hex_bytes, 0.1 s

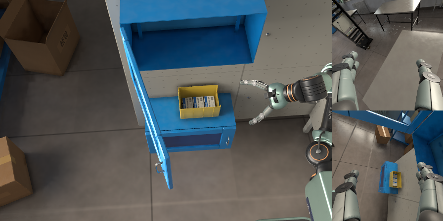R 245 1076 634, -73 66 20, -14 -43 89, 126, tips 0 -75 146, 12 74 147, -12 74 147. L 193 1070 -391, -53 59 -60, -49 37 79, 126, tips 0 75 145, 12 -74 147, -12 -74 147. Camera 2386, -4 87 49, 100 5 0

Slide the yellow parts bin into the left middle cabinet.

83780685583D7F483202D80084D8008007B48008007B4800800800800800800800000800800800800800800800800800
